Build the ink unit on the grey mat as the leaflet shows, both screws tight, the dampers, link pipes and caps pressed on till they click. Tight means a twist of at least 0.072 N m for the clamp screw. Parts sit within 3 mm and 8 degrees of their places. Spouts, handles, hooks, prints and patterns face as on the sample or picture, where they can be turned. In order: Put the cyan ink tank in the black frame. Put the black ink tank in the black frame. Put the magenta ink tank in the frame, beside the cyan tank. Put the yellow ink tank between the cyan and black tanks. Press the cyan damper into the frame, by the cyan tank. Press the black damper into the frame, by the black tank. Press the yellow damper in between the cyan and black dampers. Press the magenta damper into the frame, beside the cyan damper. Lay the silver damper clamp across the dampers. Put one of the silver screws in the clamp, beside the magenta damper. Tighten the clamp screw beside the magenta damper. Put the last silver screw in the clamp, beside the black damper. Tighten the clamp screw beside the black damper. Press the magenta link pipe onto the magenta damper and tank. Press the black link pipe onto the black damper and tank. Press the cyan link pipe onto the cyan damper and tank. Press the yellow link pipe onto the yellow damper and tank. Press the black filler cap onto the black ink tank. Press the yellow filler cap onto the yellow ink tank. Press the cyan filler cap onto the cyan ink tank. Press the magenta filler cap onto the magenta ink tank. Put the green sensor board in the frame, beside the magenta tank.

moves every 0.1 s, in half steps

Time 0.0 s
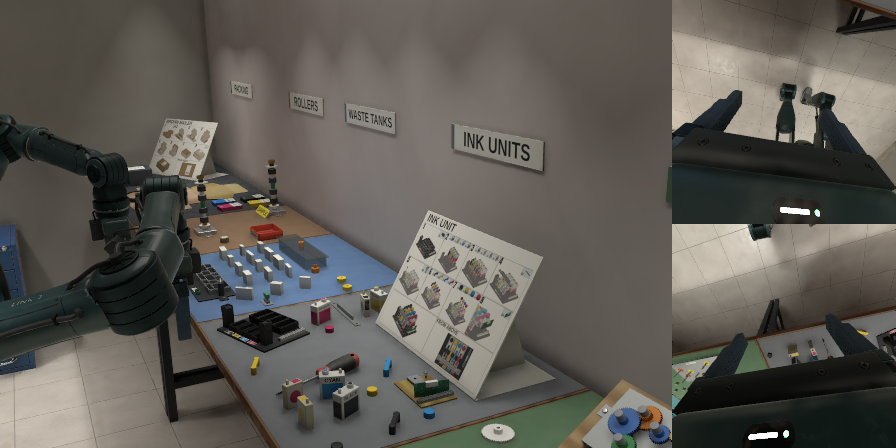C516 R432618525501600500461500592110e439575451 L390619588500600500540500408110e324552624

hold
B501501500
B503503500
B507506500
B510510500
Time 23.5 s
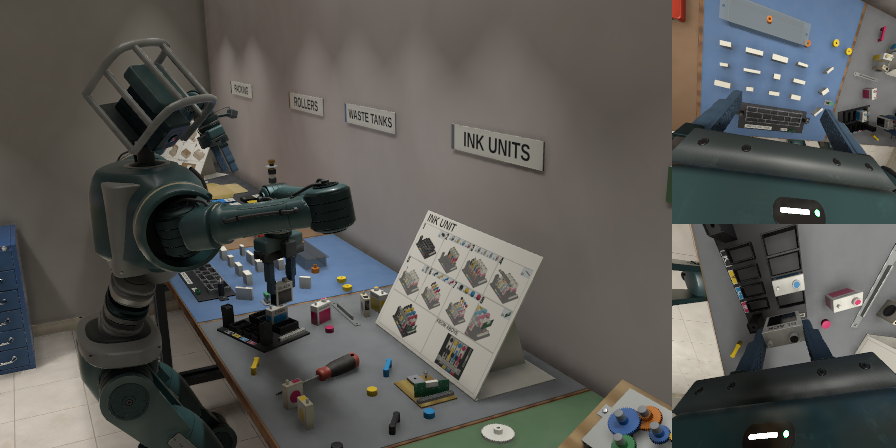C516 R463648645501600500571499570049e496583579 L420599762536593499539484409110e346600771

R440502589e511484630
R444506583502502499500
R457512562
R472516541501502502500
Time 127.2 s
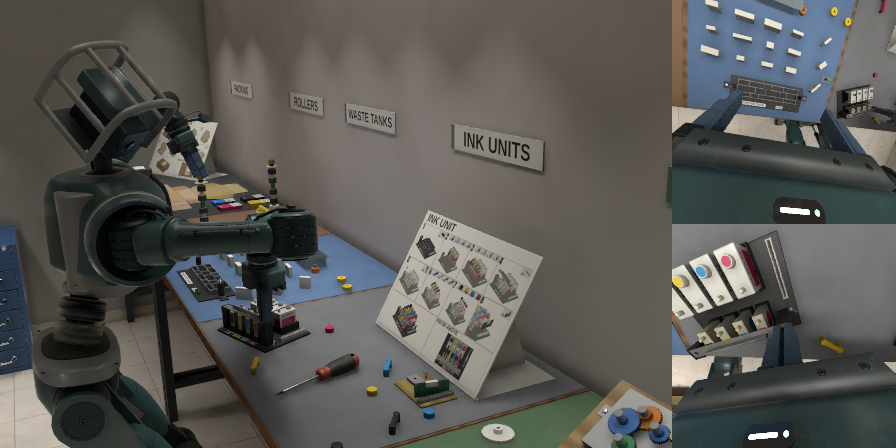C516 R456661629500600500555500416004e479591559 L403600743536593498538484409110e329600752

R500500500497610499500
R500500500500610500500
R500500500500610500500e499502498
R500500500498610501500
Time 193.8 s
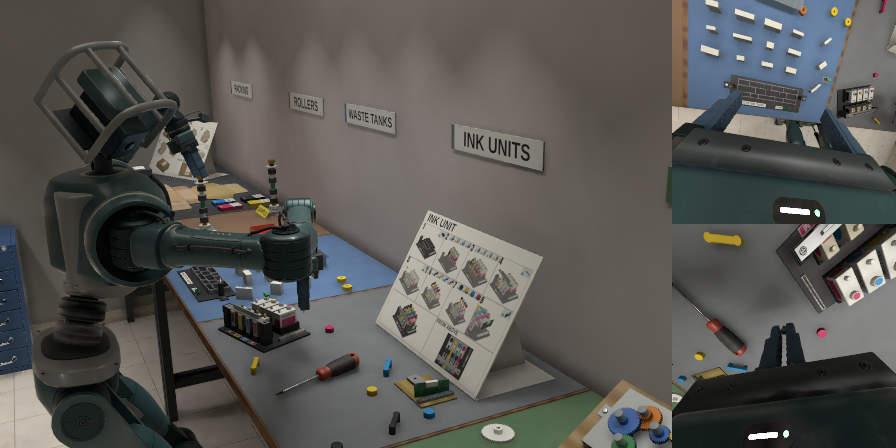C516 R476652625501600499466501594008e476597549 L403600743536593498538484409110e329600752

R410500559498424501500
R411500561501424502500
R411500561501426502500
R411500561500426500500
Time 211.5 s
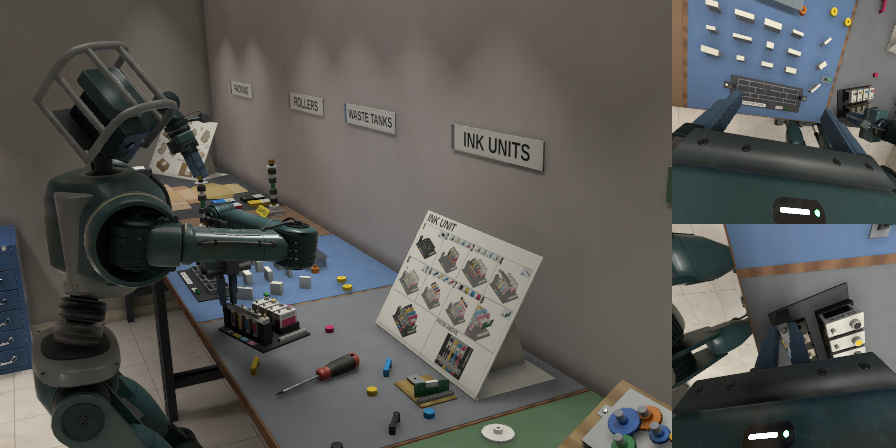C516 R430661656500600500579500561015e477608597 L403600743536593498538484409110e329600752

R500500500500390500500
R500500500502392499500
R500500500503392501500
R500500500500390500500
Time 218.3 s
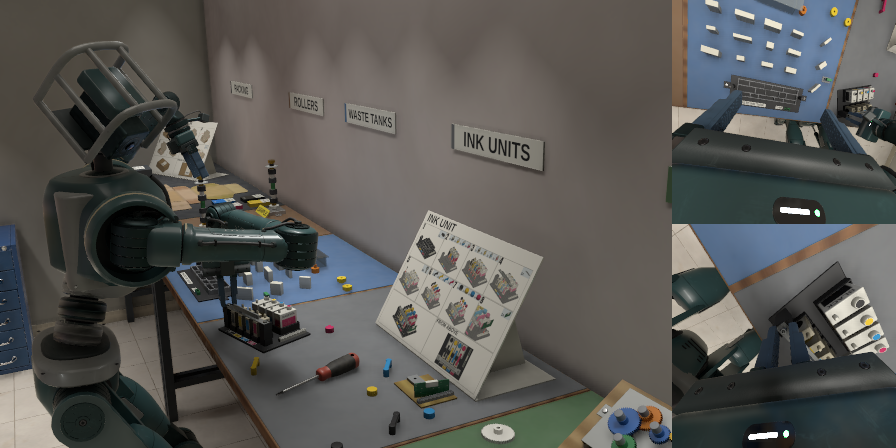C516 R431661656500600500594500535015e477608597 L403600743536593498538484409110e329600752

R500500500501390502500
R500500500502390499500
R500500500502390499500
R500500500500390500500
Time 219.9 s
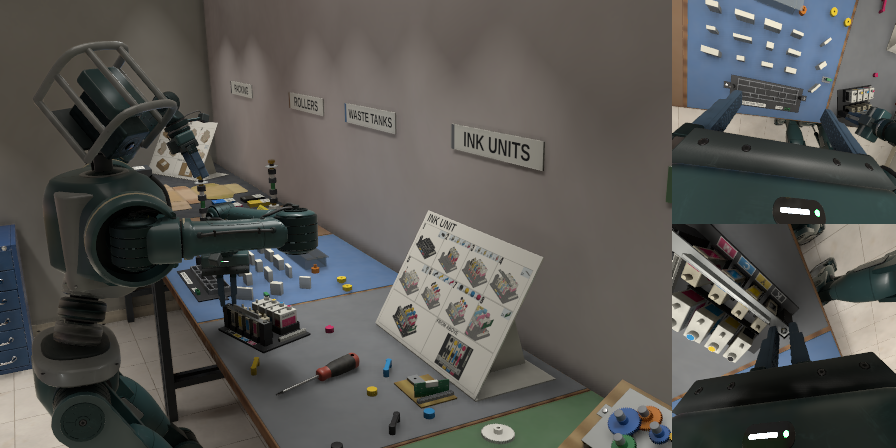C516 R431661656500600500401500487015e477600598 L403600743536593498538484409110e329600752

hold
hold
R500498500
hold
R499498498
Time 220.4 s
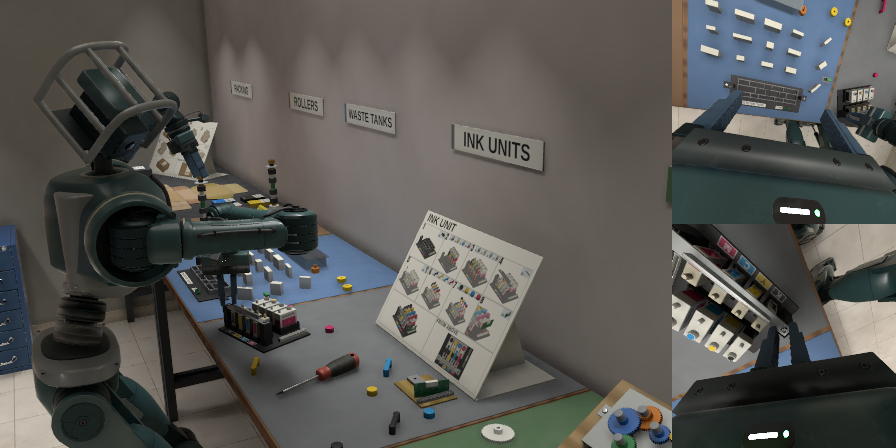C516 R431661656499600500401499487015e477600597 L403600743536593498538484409110e329600752

hold
hold
hold
R501500502500500500492
hold
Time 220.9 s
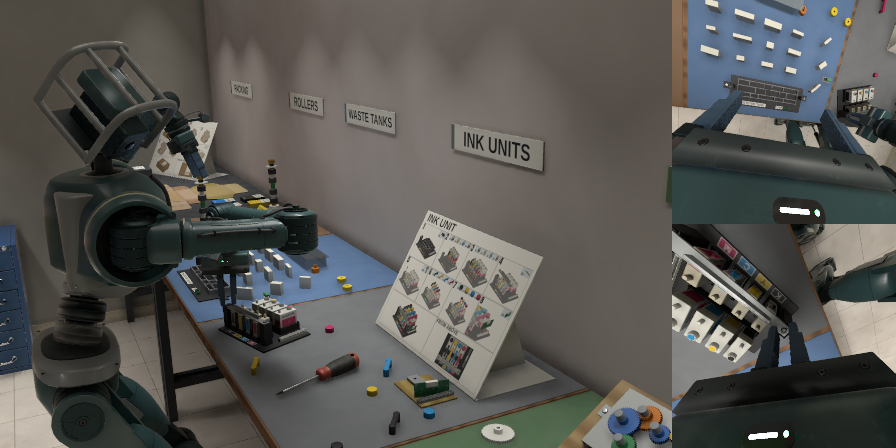C516 R431661656500600500401500487010e477600597 L403600743536593498538484409110e329600752

hold
hold
R500500500499524498500
R500500500499568498497
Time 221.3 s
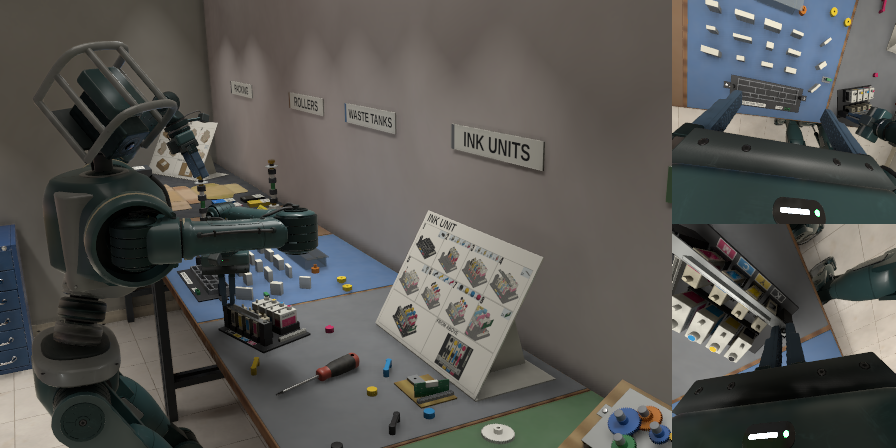C516 R431661656500600500400500494008e477600598 L403600743536593498538484409110e329600752

R500500500500598500500
R500500500500608500500
R500500500498610501500
R500500500498610501500
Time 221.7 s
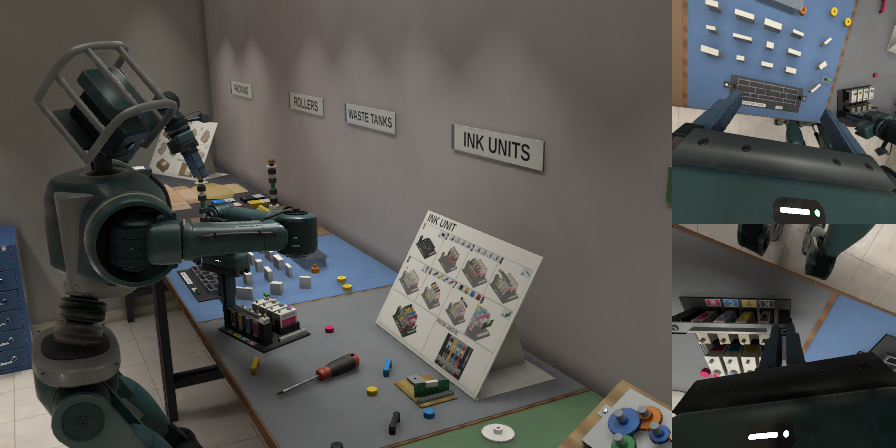C516 R431661656500600500423500564008e477602597 L403600743536593498538484409110e329600752

R500500500497610499500
R500500500499610498500
R500500500499610498500
R500500500500610500500
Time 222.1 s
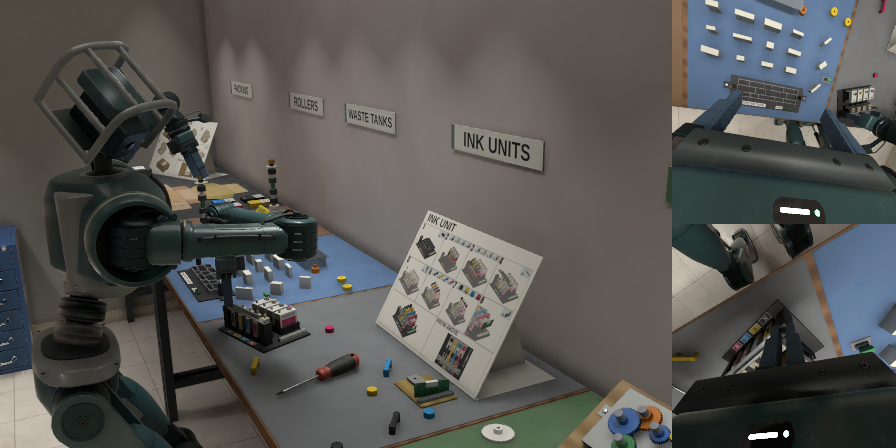C516 R431661656500600500492500600008e477604597 L403600743536593498538484409110e329600752

R500500500498610501500
R500500500498610501500
R500500500497610499500
R499500498499610498500
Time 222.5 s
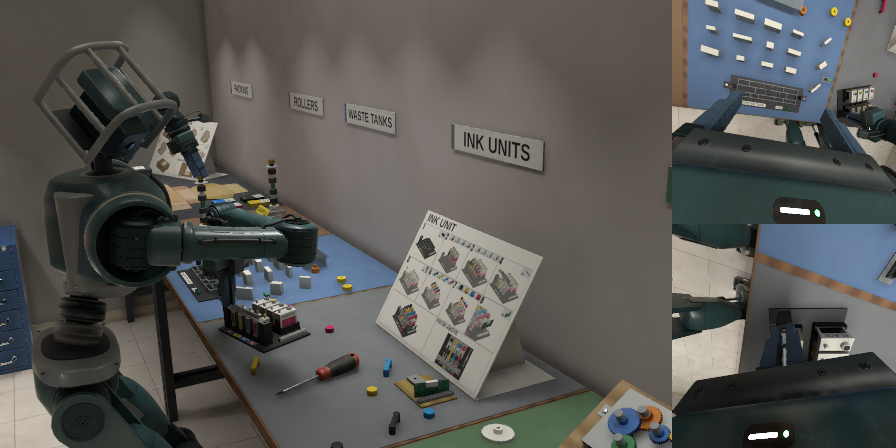C516 R431661656500600499567501575008e477606597 L403600743536593498538484409110e329600752

R499500498500610500500
R500500500498610501500
R500500500498610501500
R500500500497610499500
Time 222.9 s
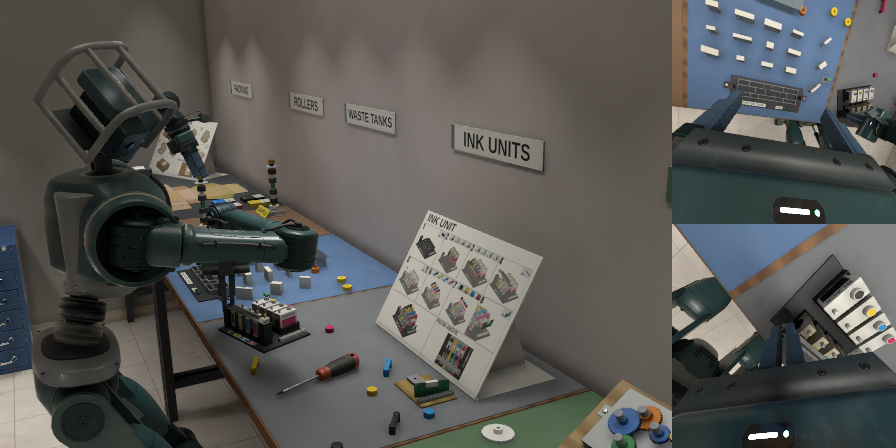C516 R430661656499600500600501504008e477609597 L403600743536593498538484409110e329600752

R500500500497610499500
R498500501499610498500
R498500501500610500500
R498500501500610500500
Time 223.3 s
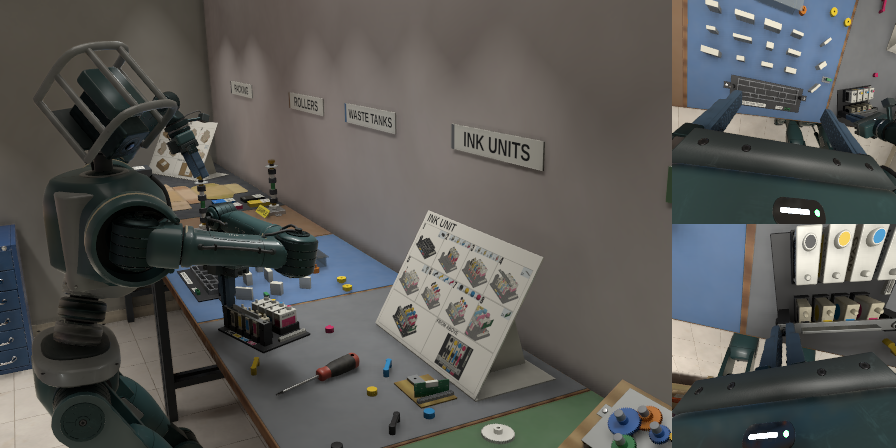C516 R430661656500600500572500430008e476612597 L403600743536593498538484409110e329600752

R500500500498610501500
R500500500498610501500
R500500500497610499500
R500500500497608499500
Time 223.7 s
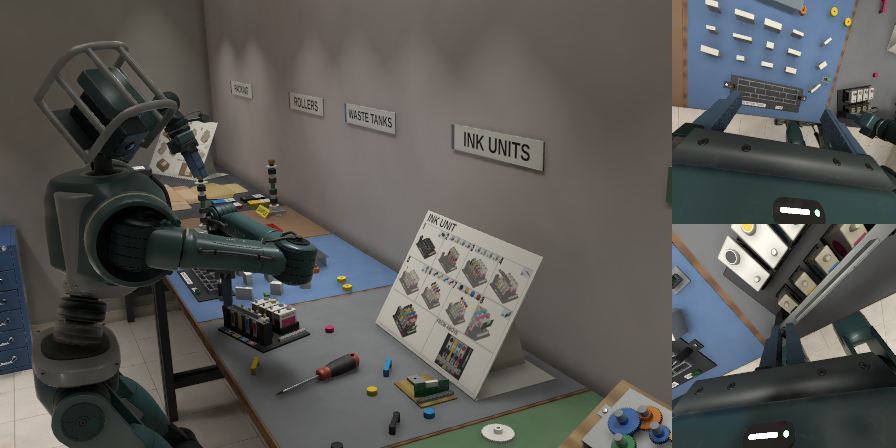C516 R430661656499600500500500400008e475616596 L403600743536593498538484409110e329600752

R500500500500586500500
R500500500500544500500
hold
hold
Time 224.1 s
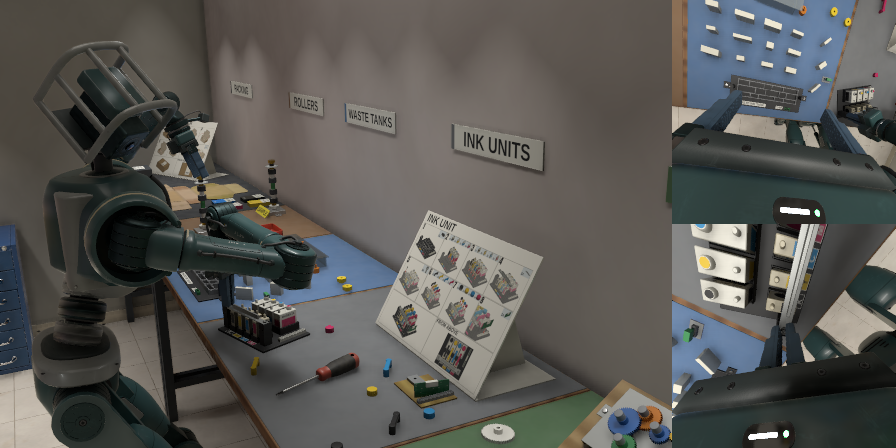C516 R430661656500600500461500408008e475618596 L403600743536593498538484409110e329600752

R500500500500498500508
hold
hold
hold
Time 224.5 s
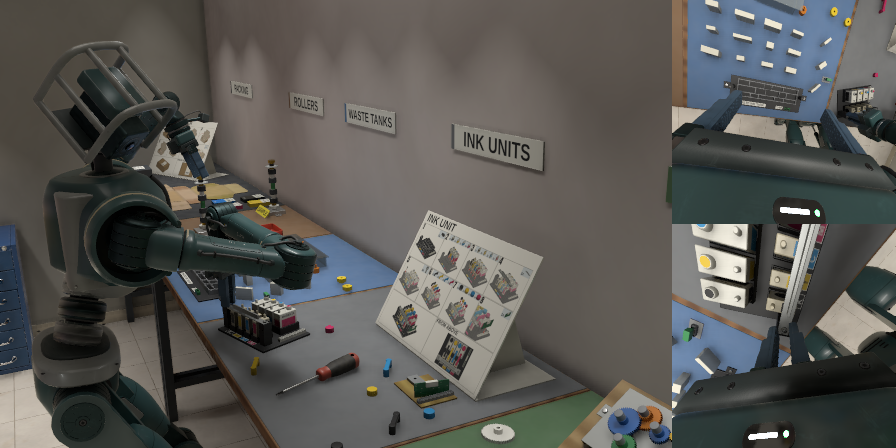C516 R430661656500600500462500407016e475618596 L403600743536593498538484409110e329600752

R500500500500494500500
R500500500500456500500
R500502500500414500500
R500502500500394500500
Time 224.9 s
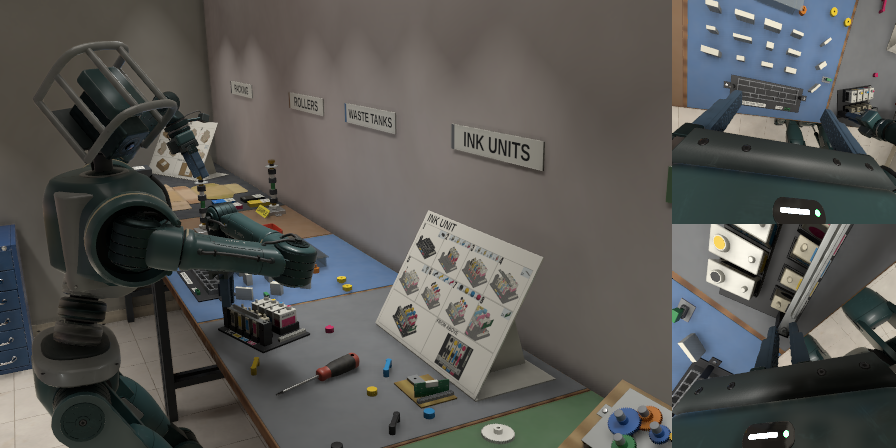C516 R430661656500600500492500400016e475616596 L403600743536593498538484409110e329600752

R498500501503392501500
R500498500503392501500
R500500500500390500500
R500500500500390500500
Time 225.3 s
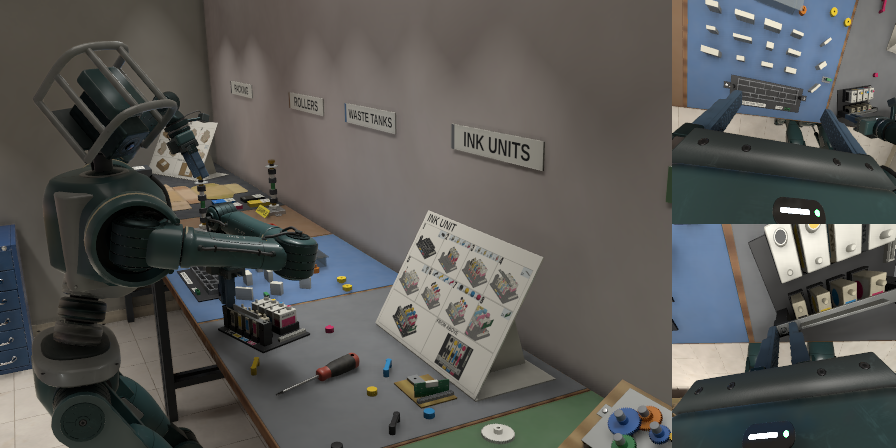C516 R430661656500600500566500425016e476612597 L403600743536593498538484409110e329600752

R500500500503390501500
R500500500503390501500
R500500500502390499500
R500500500500390500500
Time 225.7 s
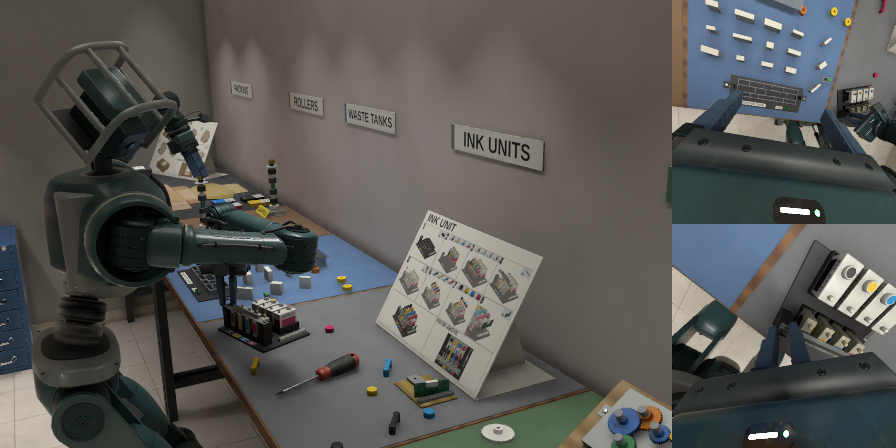C516 R430661656500600500600500496016e476609597 L403600743536593498538484409110e329600752

R500500500501390502500
R500500500501390502500
R500500500502390499500
R500500500502390499500
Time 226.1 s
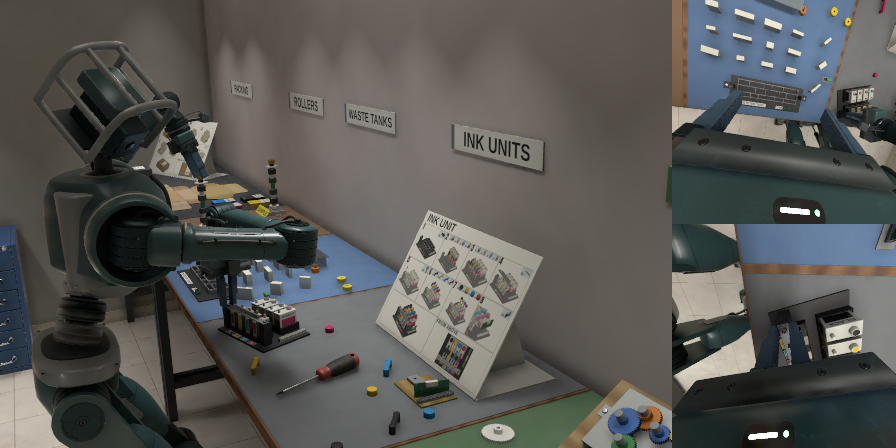C516 R430661656500600499572500569016e477607597 L403600743536593498538484409110e329600752

R500500500501390502500
R500500500501390502500
R500500500503392501500
R500498500502390499500
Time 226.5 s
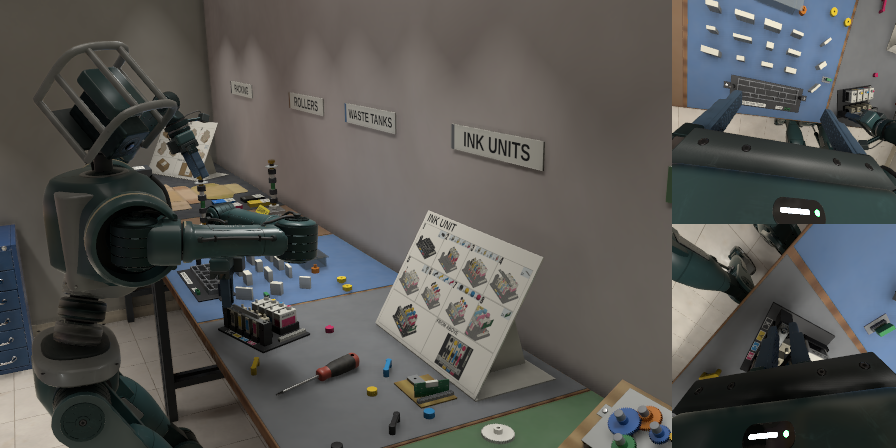C516 R430661656500600500501500600016e477604597 L403600743536593498538484409110e329600752

R500500500500390500500
R500500500500390500500
R500500500503390501500
R500500500503390501500
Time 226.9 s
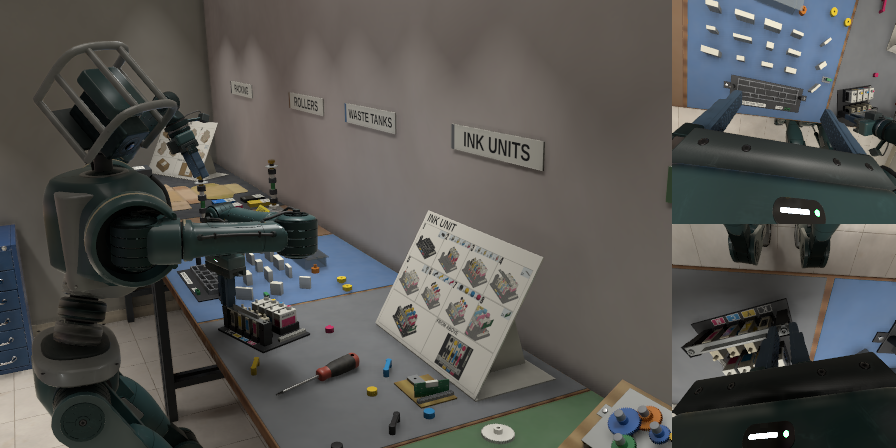C516 R430661656500600500428500570016e477602598 L403600743536593498538484409110e329600752

R500500500500392500500
R500500500500390500500
R500500500500396500500
R502500499500434500500
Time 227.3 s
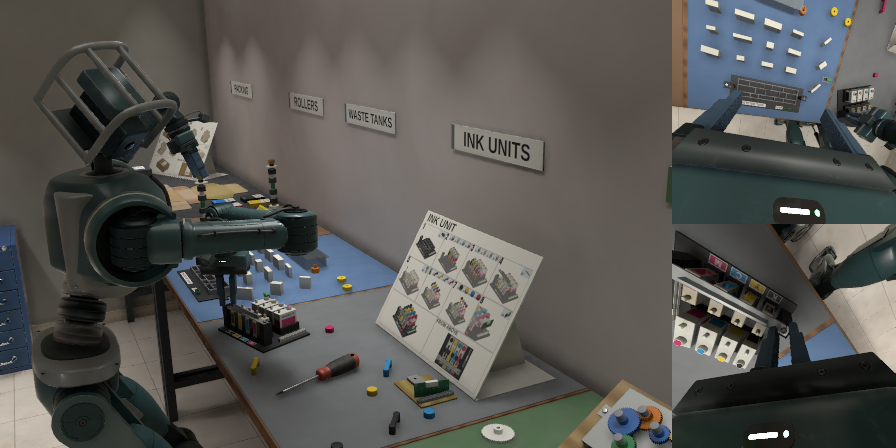C516 R430661656500600500400500499016e477600598 L403600743536593498538484409110e329600752

R500500500
hold
hold
R500500500500500500485
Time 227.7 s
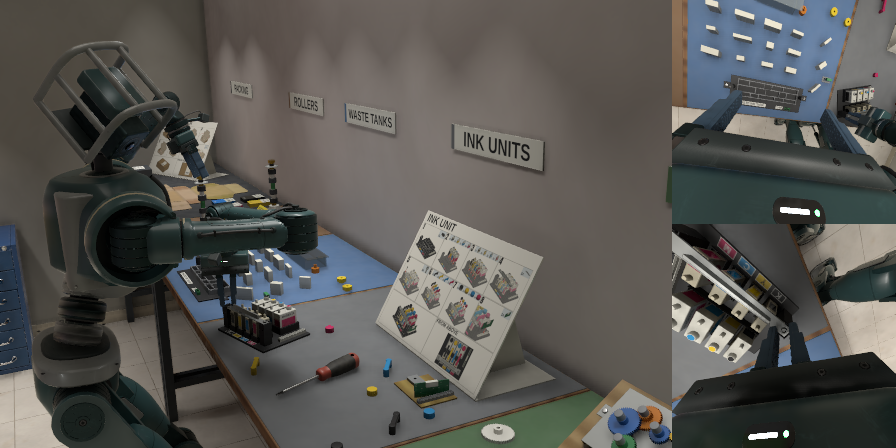C516 R430661656500600500401500488016e477600598 L403600743536593498538484409110e329600752

hold
hold
hold
hold
hold
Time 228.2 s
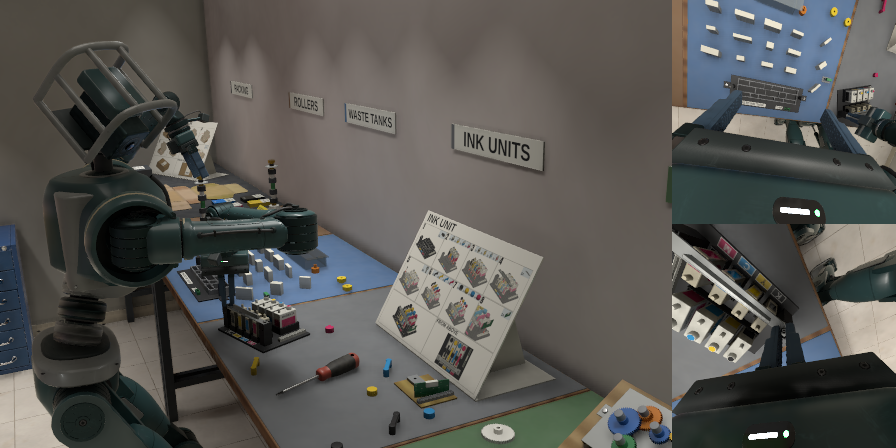C516 R430661656500600499401500488007e477600598 L403600743536593498538484409110e329600752

R500500500500546500500
R500500500500590500500
R500500500500608500500
R500500500499608498500
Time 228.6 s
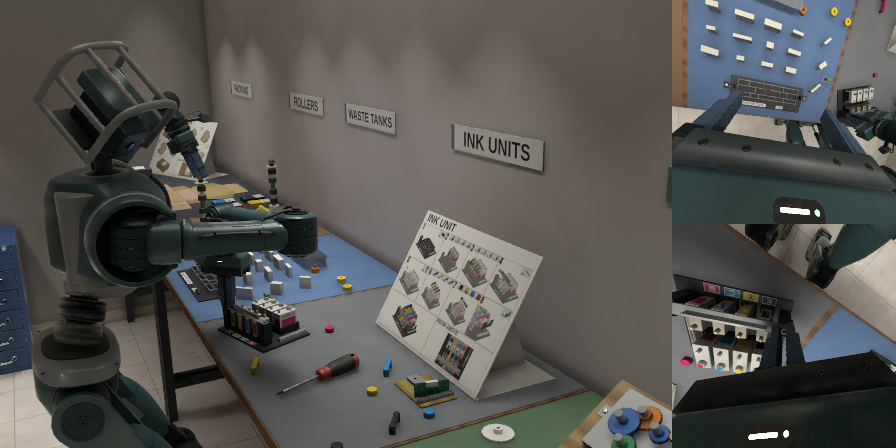C516 R430661656500600500412500547007e477601598 L403600743536593498538484409110e329600752

R500500500497610499500
R500500500497610499500e502500499
R500500500500610500500
R500500500499610498500
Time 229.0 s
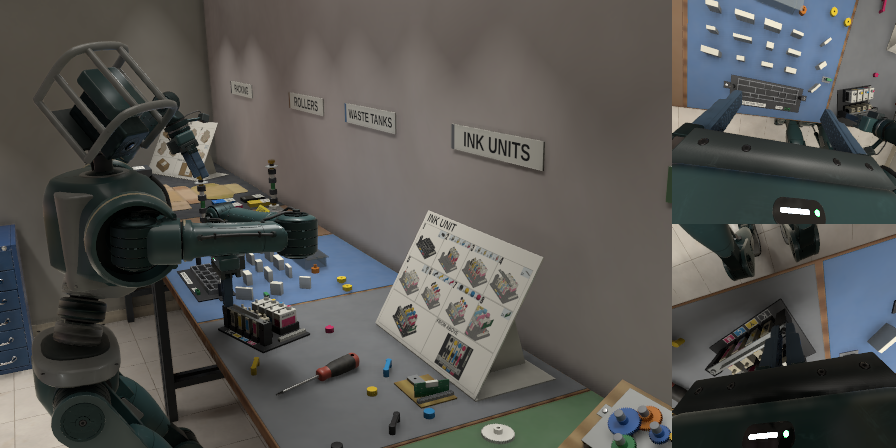C516 R430661656500600500473500596007e477602598 L403600743536593498538484409110e329600752

R500500500497610499500
R500500500498608501500
R500500500500610500500
R500500500499610498500
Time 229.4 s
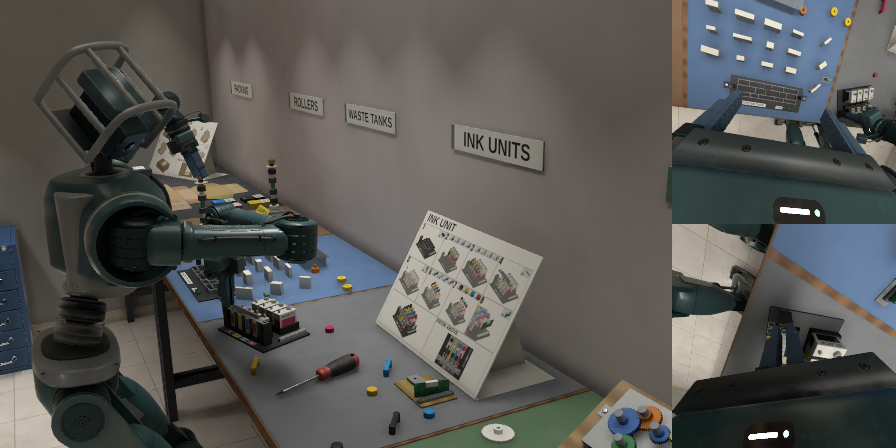C516 R430661656500600500551500586007e477605597 L403600743536593498538484409110e329600752

R500500500497610499500
R500500500498610501500
R500500500500610500500
R500500500500610500500
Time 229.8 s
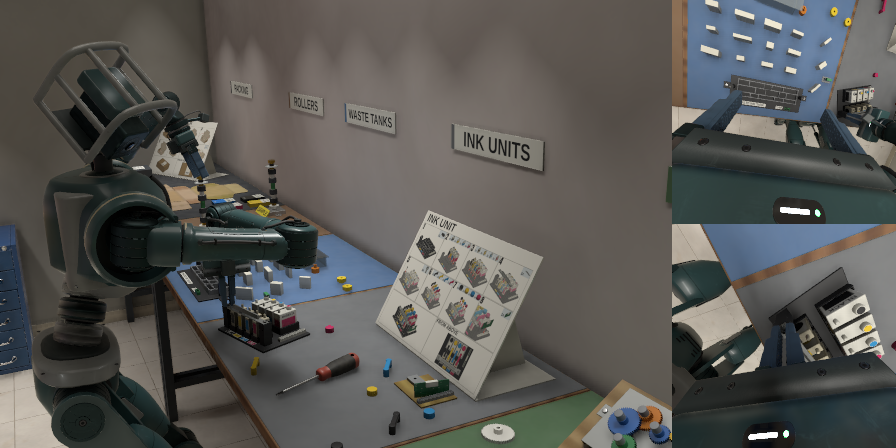C516 R430661656500600500597500523007e477607597 L403600743536593498538484409110e329600752

R500500500497608499500
R500500500497610499500
R500500500498610501500
R500500500500610500500
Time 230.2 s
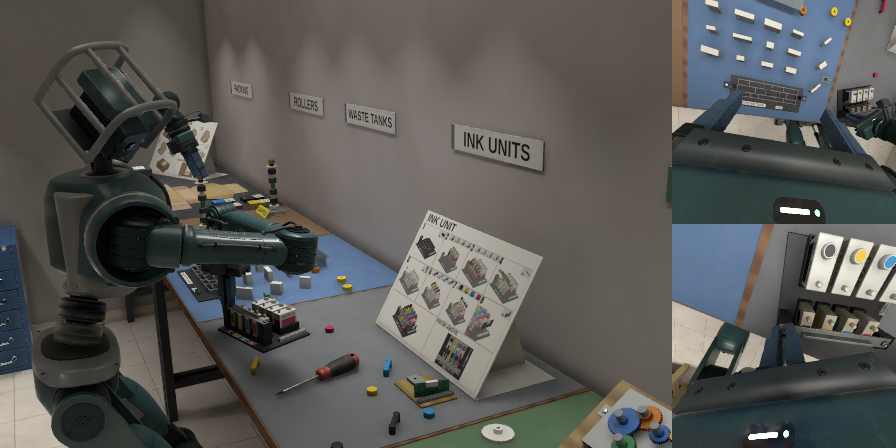C516 R430661656499600500584500447007e476610597 L403600743536593498538484409110e329600752

R500500500499610498500
R500500500497610499500
R500500500498610501500
R500500500498606501500
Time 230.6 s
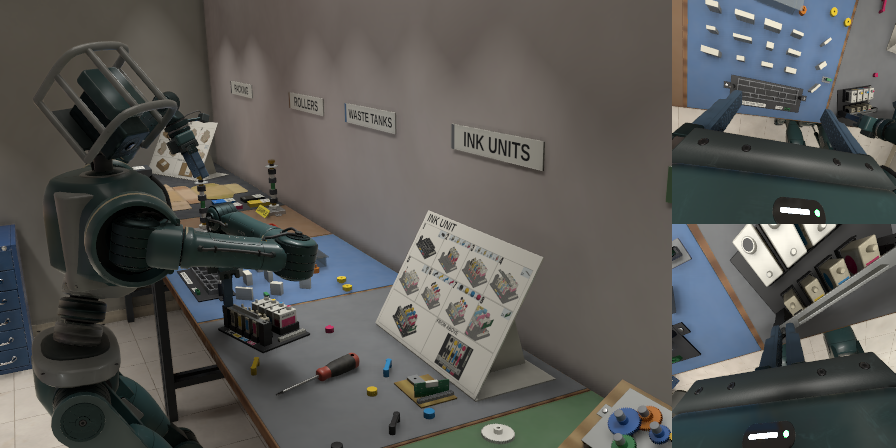C516 R430661656499600500521500402007e476613596 L403600743536593498538484409110e329600752

R500500500500478500500
hold
hold
hold
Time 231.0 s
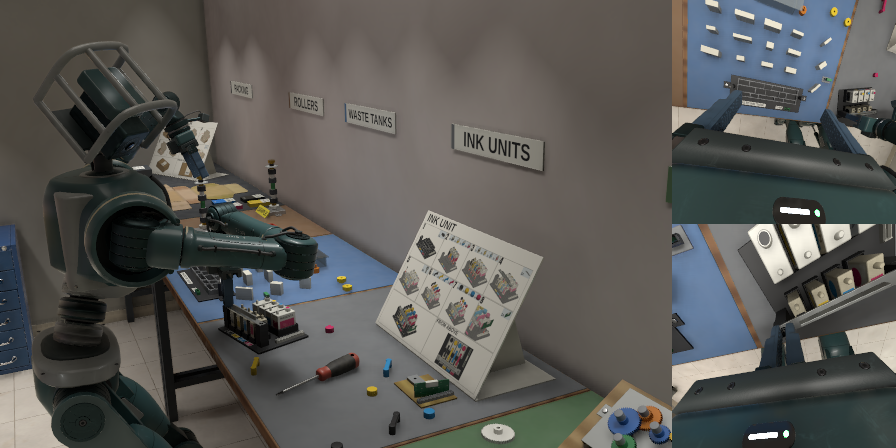C516 R430661656499600500539500408007e476613597 L403600743536593498538484409110e329600752

hold
R500502500500508500500
R500504500500518500500
R500506500500524500500
R500506500500524500500
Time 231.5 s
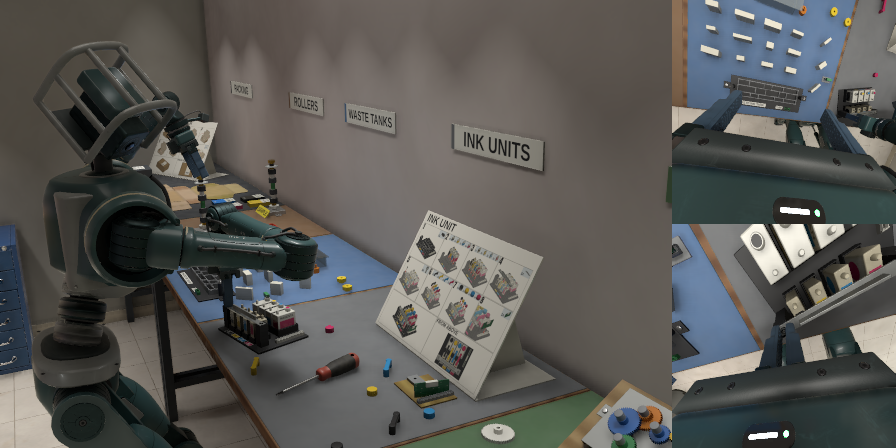C516 R430661656500600500530500405007e476613596 L403599743536593498538484409110e329600752

R500508500500516500500
hold
hold
R500508500498518501500
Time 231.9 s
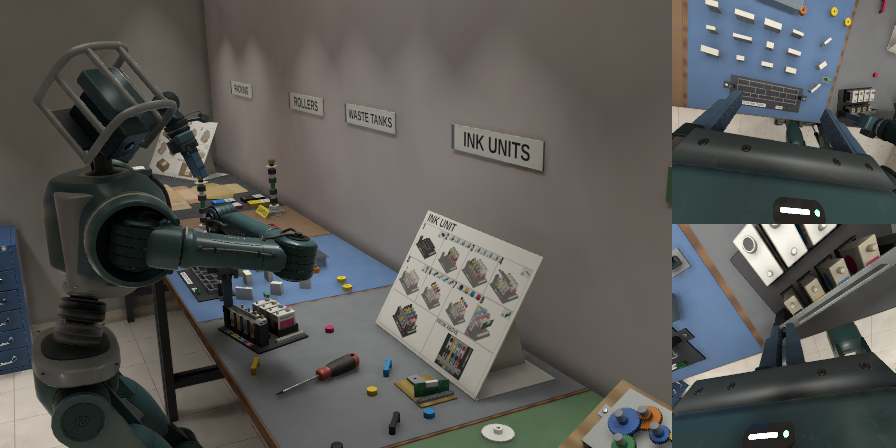C516 R430661656500600500524500403007e476614596 L403600743536593498538484409110e329600752

R500508500498530501500
R500508500498524501500
hold
R500508500500504500500
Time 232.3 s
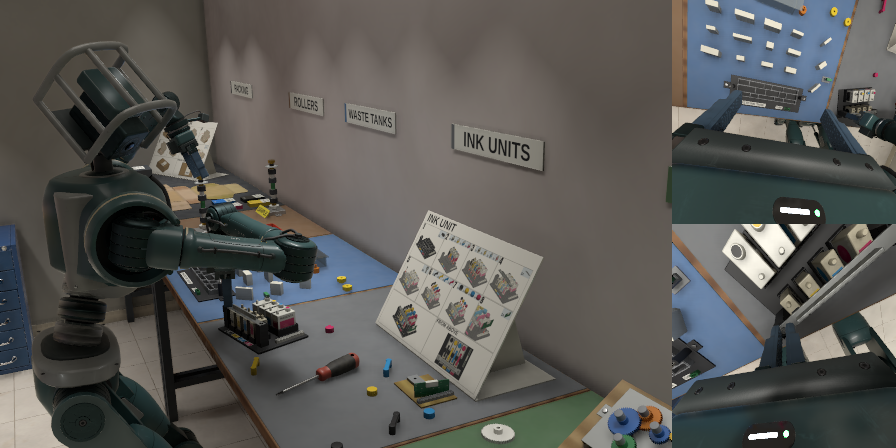C516 R430661656500600500510500401007e476614597 L403600743536593498538484409110e329600752

hold
hold
R500502500
R500500500500502500510
R500498500500502500509
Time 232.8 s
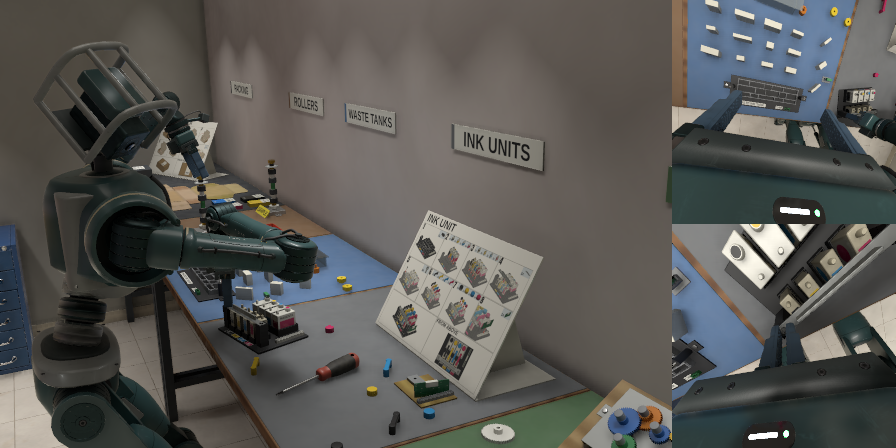C516 R430661656500600500509500400013e476614597 L403600743536593498538484409110e329600752

hold
hold
R500498500
R500484500500494500500
R505468498500486500500
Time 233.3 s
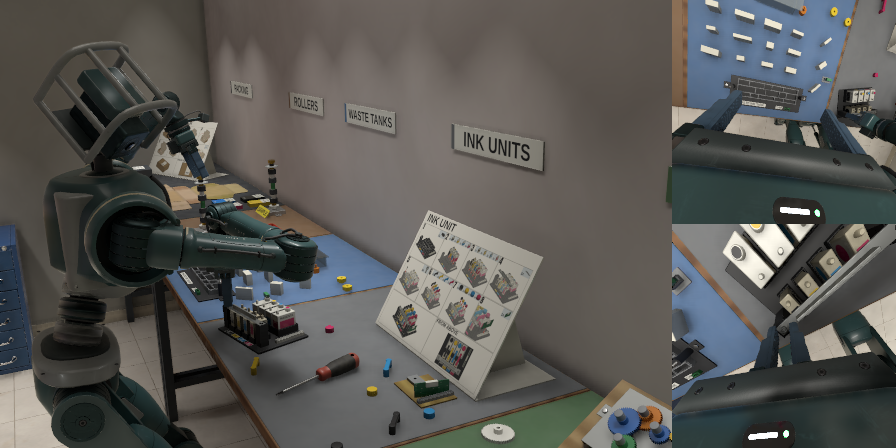C516 R430660656500600500511500401016e476613597 L403599743536593498538484409110e329600752

R529452492500462500500
R559446485500438500500
R584456478501426502500
R600476474500420500508
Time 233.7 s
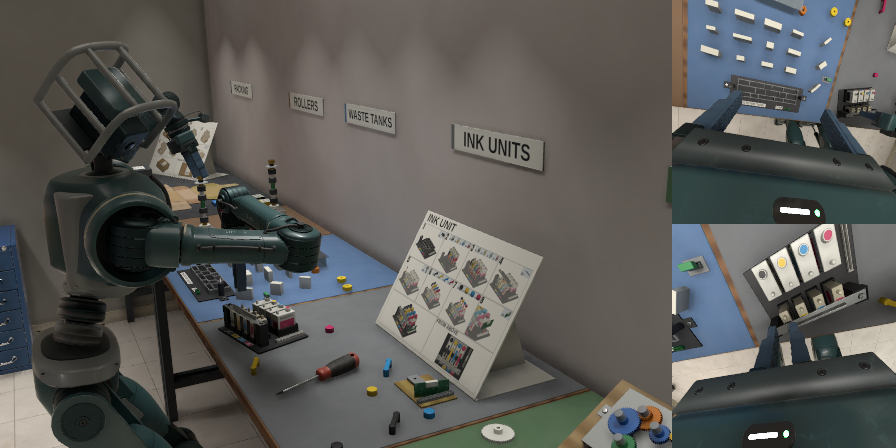C516 R441650653500600500547500412016e479606589 L403600743536593498538484409110e329600752

R607490471500418500500
R608496472500418500500
R608500472502418499500
R607502471502416499500
